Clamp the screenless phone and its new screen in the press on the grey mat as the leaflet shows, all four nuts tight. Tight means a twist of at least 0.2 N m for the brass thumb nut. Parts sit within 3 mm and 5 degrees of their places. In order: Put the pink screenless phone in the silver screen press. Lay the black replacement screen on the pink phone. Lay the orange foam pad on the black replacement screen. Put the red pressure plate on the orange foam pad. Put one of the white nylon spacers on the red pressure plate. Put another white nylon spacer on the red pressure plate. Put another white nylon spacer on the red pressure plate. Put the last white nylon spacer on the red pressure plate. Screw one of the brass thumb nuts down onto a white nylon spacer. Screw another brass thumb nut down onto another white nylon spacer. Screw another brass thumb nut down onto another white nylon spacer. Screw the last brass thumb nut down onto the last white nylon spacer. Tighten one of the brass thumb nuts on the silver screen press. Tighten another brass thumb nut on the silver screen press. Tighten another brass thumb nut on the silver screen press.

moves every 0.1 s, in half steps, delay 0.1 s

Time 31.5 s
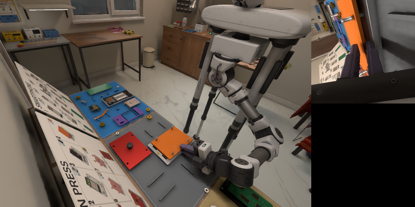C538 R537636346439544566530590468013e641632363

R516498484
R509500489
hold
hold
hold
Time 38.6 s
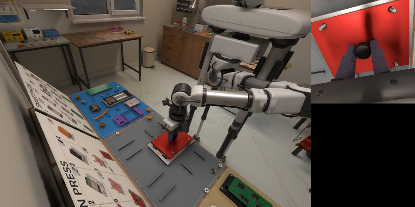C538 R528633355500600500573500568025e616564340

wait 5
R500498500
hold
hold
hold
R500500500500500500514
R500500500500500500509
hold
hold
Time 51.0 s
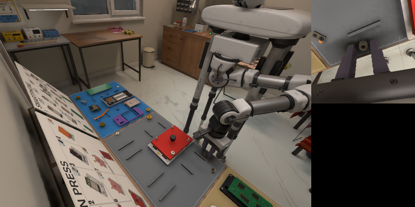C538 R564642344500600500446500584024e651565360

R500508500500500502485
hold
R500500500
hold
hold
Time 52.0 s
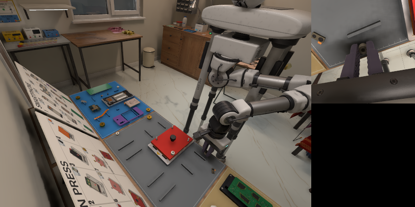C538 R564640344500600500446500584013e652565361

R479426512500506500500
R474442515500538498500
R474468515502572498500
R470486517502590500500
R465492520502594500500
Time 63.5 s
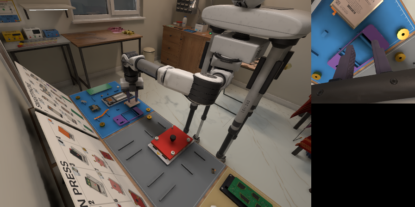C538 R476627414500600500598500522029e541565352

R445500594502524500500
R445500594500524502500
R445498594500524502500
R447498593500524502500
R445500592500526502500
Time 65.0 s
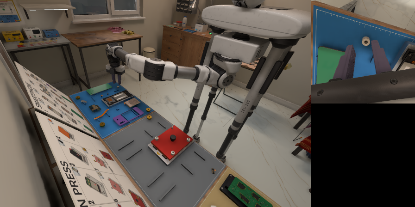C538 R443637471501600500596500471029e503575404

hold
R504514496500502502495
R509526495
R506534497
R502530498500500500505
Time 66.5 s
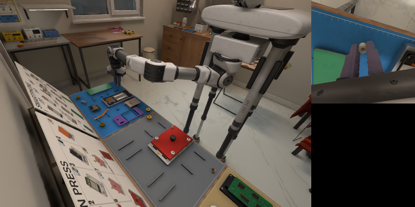C538 R444637470499600500595501470014e504576402

R553440440500484498500
R567470423500470498500
R574492414500466498500
R576498414500468498500
R576500414500472498500
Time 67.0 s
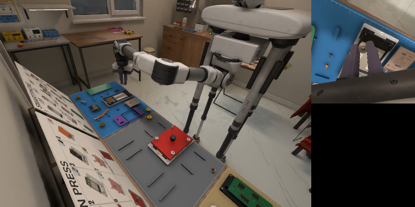C538 R460626452499600501599501489014e513567382

R577502412500474498500
R579502412500474498500
R578502414500472498500
R576502414498472498500
R577502412500472498500e593498430
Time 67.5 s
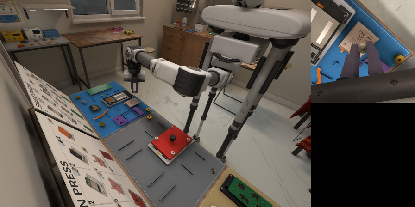C538 R480626430499600500599501513014e532563359

R577500412500472498500e600502433
R577500412500474498500
R576500414500474498500
R576502414500472498500
R576502414500472498500
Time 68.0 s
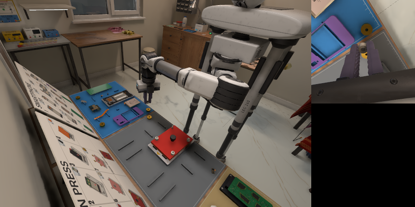C538 R500626407499600500593500537014e559563343

R576500414500474498500
R576500414498474500500
R576500414498474500500
R574500416500474498500
R569502421500476498500
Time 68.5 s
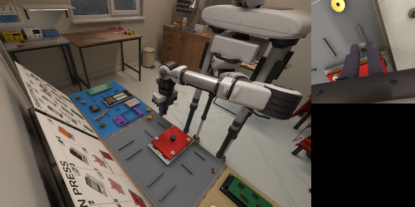C538 R519626384499600500581501558014e593564337

R553508440500482500500
R535512460500488500500
R516508482
R505504494498498498500
hold
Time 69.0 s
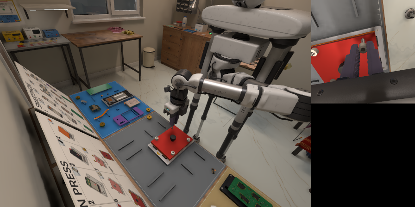C538 R529628373500600500574500568014e613566339

hold
R498508500502498500500
R498516502
R500520502
R500518500500500502500
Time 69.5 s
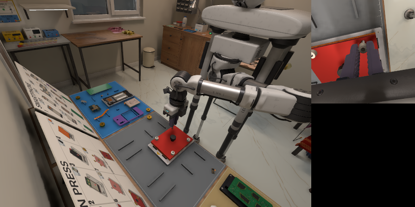C538 R529630373500600501573499568014e613567338

R500518500
R500522500
R500514500
hold
hold
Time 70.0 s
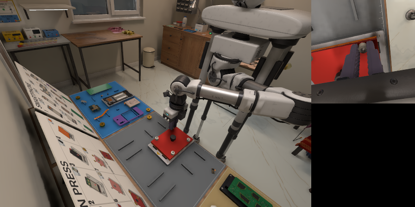C538 R529634373499600501573500568014e613569338

R500500500500500500514
R500500500500500500511
hold
hold
R500496500
R498478500
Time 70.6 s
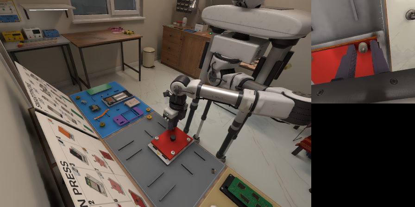C538 R529634373499600501573500568025e613569338

R490460503500498500515
R458462513500482498500
R425476524500464498500
R404492531500452500500
R397498534498450502500
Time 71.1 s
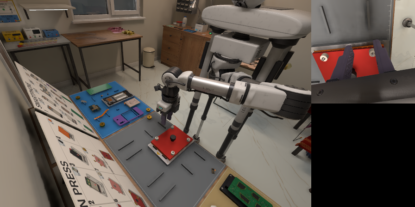C538 R519627376500600501560499580040e603564337

R393500534498450500500
R391500534500448500500
R393500534500448502500
R395500534500448502500
R393500534500448502500
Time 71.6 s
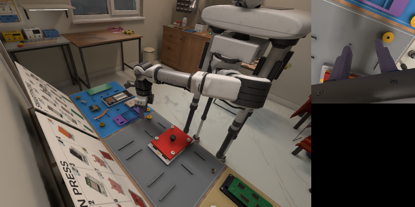C538 R491627385501600501518499598040e572558340

R393500534500448502500
R393498534498450502500
R393498534498450502500
R393500534500448502500
R393502534500448502500
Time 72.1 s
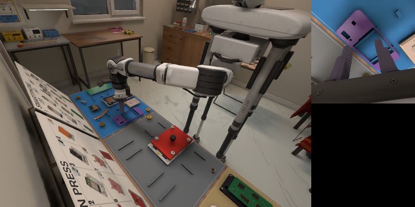C538 R463627395501600500472500596040e545558352

R393500534500448502500
R393500534500448502500
R396500532500450502500
R402500531498452502500
R421500523498462502500
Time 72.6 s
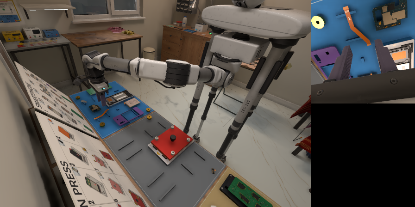C538 R436627404501600501432500573040e522562370

R444500516500474502500
R473502507500486502500
hold
R498500500
hold
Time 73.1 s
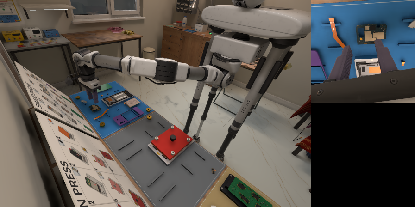C538 R426627407500600500420500560040e513566383

hold
hold
B501496500
B502490500
B503482500
B505475500
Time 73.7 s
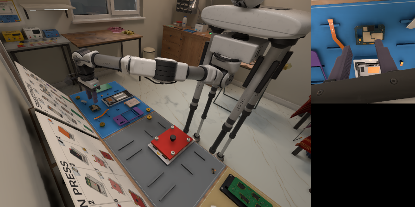C538 R425627408500600500420500560040e512566384

B506469500
B507465500
B507461500
B508459500
B508459500
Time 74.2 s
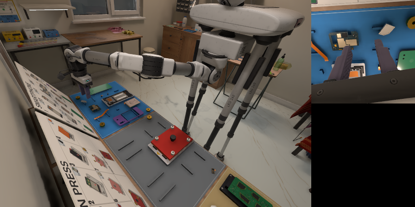C538 R411627418500600500420500560040e498566394

B508461500
B507463500
B506466500
B505471500
B504478500
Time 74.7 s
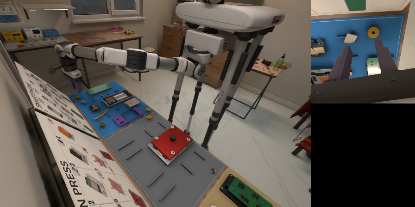C538 R393627431500600500420500560040e479566408

B503485500
B502492500
hold
hold
hold
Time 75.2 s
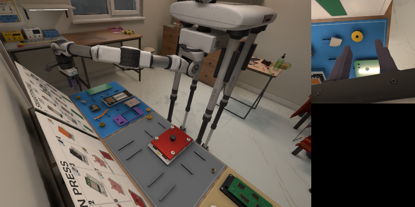C538 R388627434500600500420500560040e476566410

R500500500
hold
hold
R504520496500500500495
R507540495
R511558491
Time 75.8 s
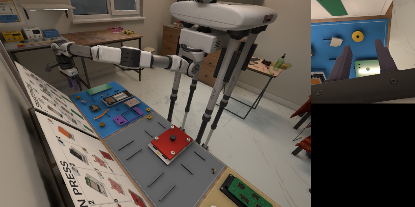C538 R389628434500600500420500561040e476566409

R511562491500500500505
R509556493
R504544496
R502526498
R500512500500500500484
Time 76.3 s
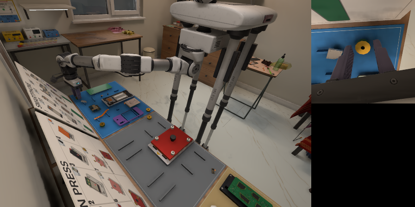C538 R391642432500600500420500561035e477572405

hold
hold
hold
hold
hold
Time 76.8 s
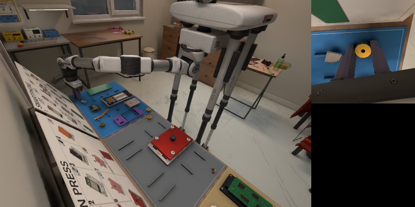C538 R391644432500600500420500561025e477573405

R500494500
R500474500
R504450496
R522426486
R541418473500496500500
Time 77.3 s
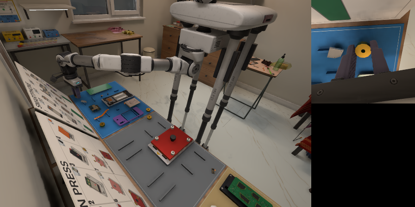C538 R391639432500600500420500561024e477570405

R563440459500472500500
R580470449500450500500
R591490442502444498500
R598498439502448498500e587484423
R600502437500452498500e590508422
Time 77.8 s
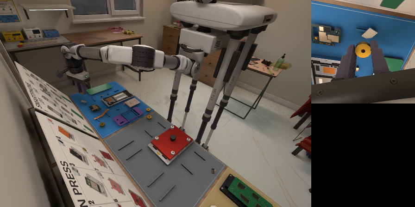C538 R408626421499600500407499536024e493557390

R598502437500452498500e593514426
R598500437502452498500e595498441
R600502437502452498500e599502447
R598502437500452498500e602512451
R598502437500454498500e603506462
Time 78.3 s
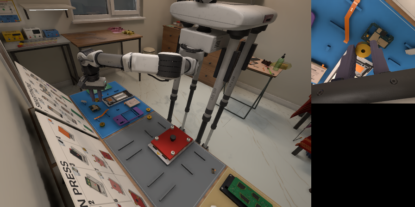C538 R436626403500600501401500489024e524559370

R598500437500454498500e606492472
R598500439500452500500
R598500439500452500500e608490488
R598502437500454498500e608518486
R598500437500454498500e608522492
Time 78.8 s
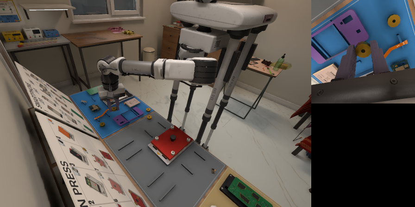C538 R459626388499600500412499452024e547557366

R598500437500454498500e606508504
R598500439500454500500
R598500439500454500500
R598500439500454498500
R596500437500454498500
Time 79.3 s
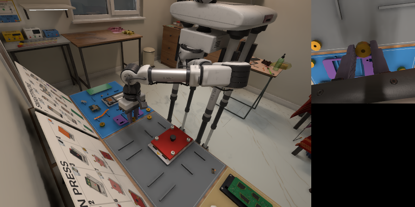C538 R485626372499600500439500421024e575559368

R596500439500454498500
R589500442500456500500e577502535
R569506458500466500500
R545512473500478498500
R522510486
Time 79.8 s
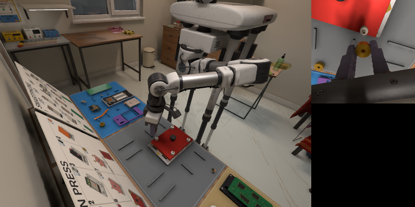C538 R509627357500600501476501403024e597558377

hold
hold
hold
R498508500500500502500
R496518500
R498520500
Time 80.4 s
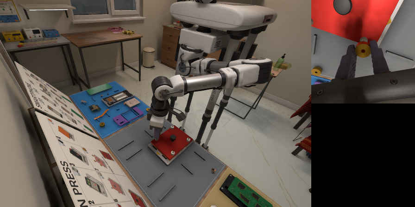C538 R510629355500600501478501402024e597559377

R498514500498506500500
R500508500500544500500
R500502500500586500500
R500502500500608500500
R500502500502612500500
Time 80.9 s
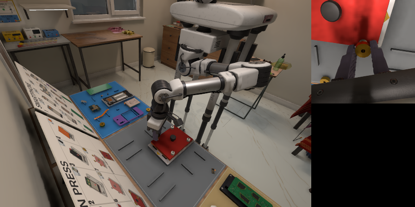C538 R510631355500600500450500413024e597562376

R500502500502612500500e505534493
R498502500502612500500
R500502500500612500500
R500502502502612502500
R500502502502612500500
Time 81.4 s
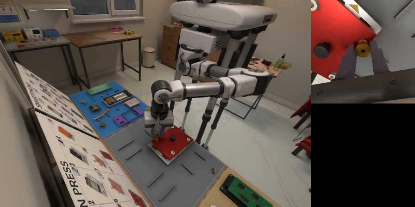C538 R510631355500600500400500497024e598569374

R500502502502612500500
R500502500500612500500
R500502500502612500500e502524496
R500502502502612500500
R500502502502610500500
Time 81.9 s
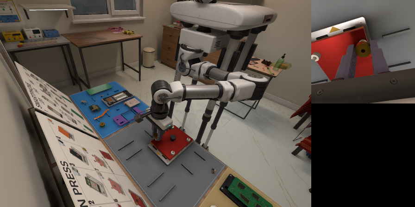C538 R510631355500600501453500588024e598575373

R500502502502612500500
R500502502502612500500
R500502502502612500500
R500502502502612500500e500520498
R500502502502612500500
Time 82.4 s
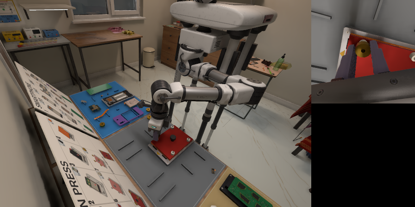C538 R510631355501600500540500591024e598578373

R500502502502612500500
R500502500502612500500
R500502500502612500500
R500502500500612500500
R500502500500612500500
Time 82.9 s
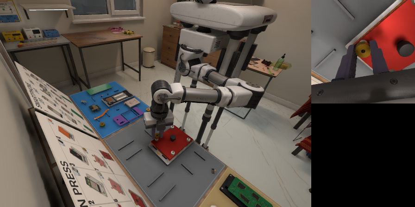C538 R510631355500600500600500504023e598583372

R500502500500612500500
R498502500500612500500e496516498
R498502500502612500500
R498502500502604500500
R498502500500566500500
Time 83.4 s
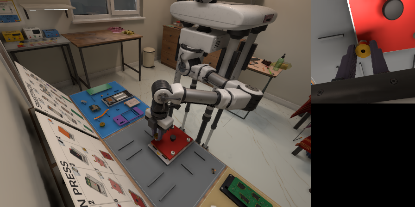C538 R510631355500600500557500418023e598586372

R498502500500526500500
hold
hold
R500500500500500500500
hold
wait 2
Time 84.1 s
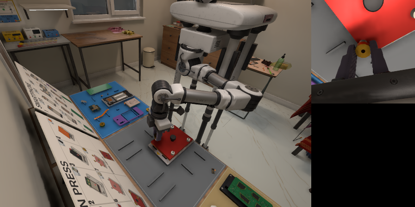C538 R510631355500600500539500408023e598586372

R498500500500496500514
R498502500500484500510
R498502500500446500500
R498502500500408500500
R500502500500390500500
R500500500500386500500
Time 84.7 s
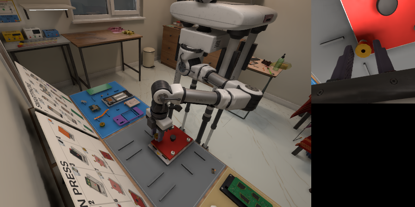C538 R510632355500600500576500435033e598584372

R500498500500386500500
R500500500498386500500e500494500
R500500500498386500500
R500500500500386502500
R500500500500386502500
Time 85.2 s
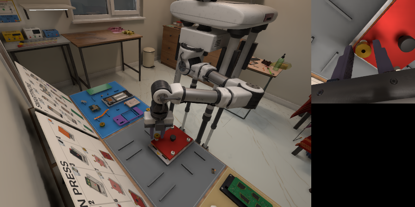C538 R510632355500600500595500531033e598582372

R502500500500386500500
R500500500500386500500
R500500500500386500500
R500500500500386500500
R500500500498386500500
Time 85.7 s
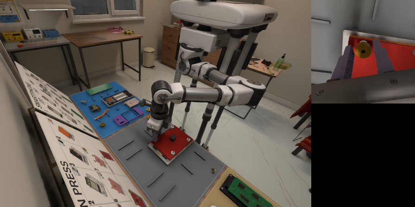C538 R510632355500600500532500595033e599579373

R500500500498386500500
R500500500500386502500
R502500498500384502500
R500498498500384500500
R500498500500386500500
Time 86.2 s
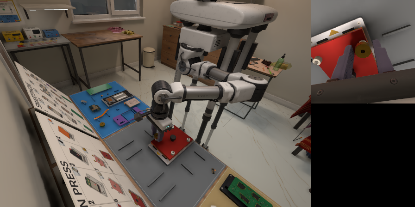C538 R510632355500600500427500568033e599573374

R500500502500386500500e500486504
R500500500498386500500
R500500500498386500500
R500500500500386500500
R500500500500386502500
